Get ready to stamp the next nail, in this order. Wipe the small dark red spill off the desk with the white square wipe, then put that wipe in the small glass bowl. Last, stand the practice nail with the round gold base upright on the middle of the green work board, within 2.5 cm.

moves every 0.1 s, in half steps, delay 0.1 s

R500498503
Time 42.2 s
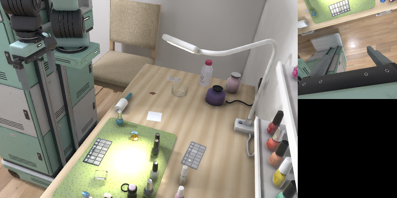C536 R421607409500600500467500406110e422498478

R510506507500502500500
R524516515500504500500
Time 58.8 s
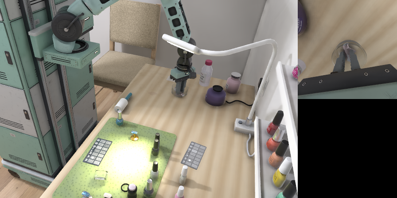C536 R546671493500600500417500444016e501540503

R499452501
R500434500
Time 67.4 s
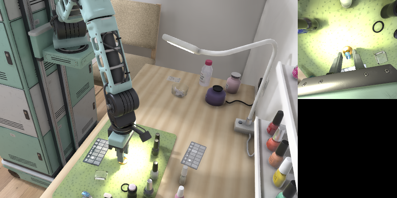C536 R486666387500600500468500405030e458538426

R486412506500502500540
R476410510500502500540
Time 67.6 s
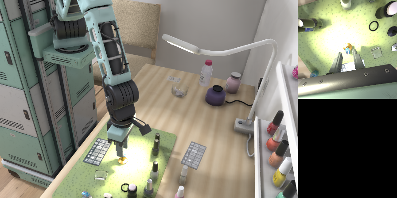C536 R485659387500600500468500405030e456533429

R469424512500500500540
R469442512500500500540
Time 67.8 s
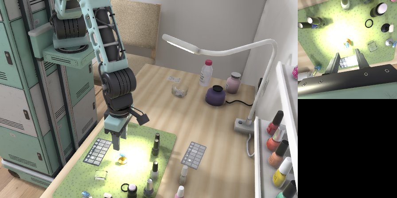C536 R483650388500600500467500406060e453527433

R476458510500500500540
R485478507
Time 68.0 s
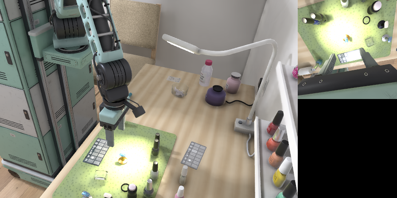C536 R480645389500600500467500406070e450523436

R493490504
hold
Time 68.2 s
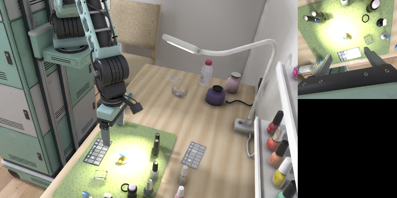C536 R479643390500600500467500406108e448521438

hold
hold
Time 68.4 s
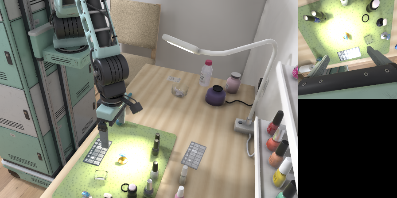C536 R479643390500600500467500406110e448521438

hold
hold
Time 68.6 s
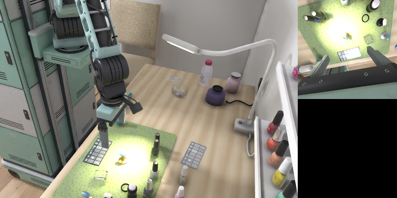C536 R479643390500600500467500406110e448521438

hold
hold
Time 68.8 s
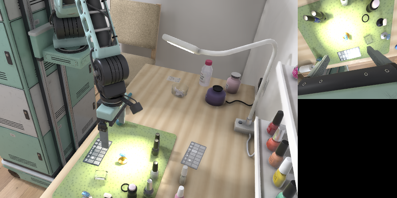C536 R479643390500600500467500406110e448521438

R499500501
hold
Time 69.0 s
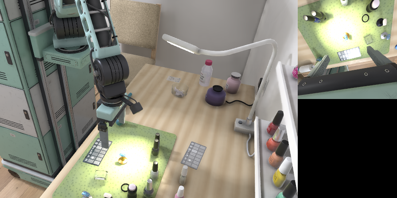C536 R479643390500600500467500406110e448521438

hold
hold
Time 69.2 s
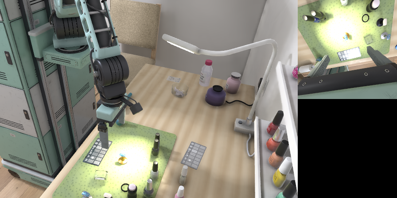C536 R478644389500600500467500406110e448521438

hold
hold
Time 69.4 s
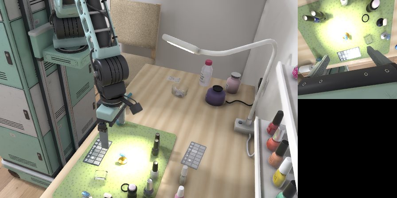C536 R478644389500600500467500406110e448521438

hold
hold
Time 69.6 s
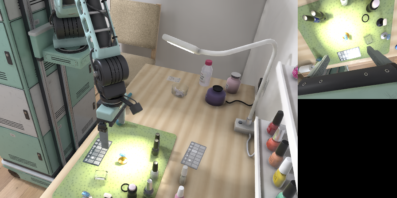C536 R478644389500600500467500406110e448521438

hold
hold
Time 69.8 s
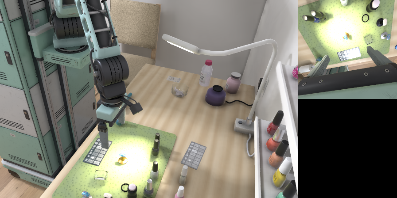C536 R478644389500600500467500406110e448521438

hold
hold
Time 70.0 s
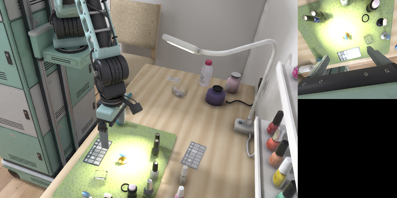C536 R478644389500600500467500406110e448521438

hold
hold
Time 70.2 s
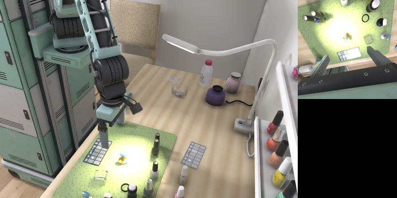C536 R478644389500600500467500406110e448521438

hold
hold
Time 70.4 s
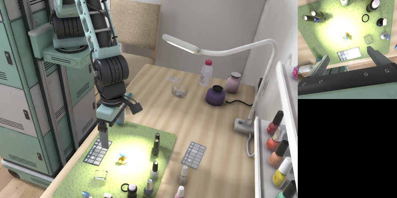C536 R478644389500600500467500406110e448521438

done
